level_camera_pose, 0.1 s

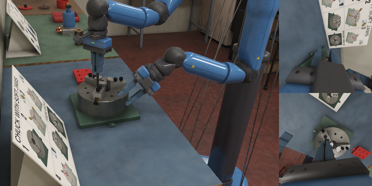R -129 461 999, -1 100 0, -87 0 49, 7. L -19 519 889, -74 64 -23, -68 -72 16, 30. Base. Camera 685, 3 49 87, 100 -6 0
R468615500499600500413500549007 L495630472426564477432428516030 B500500500

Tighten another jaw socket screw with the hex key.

R468615500500600500401500512000
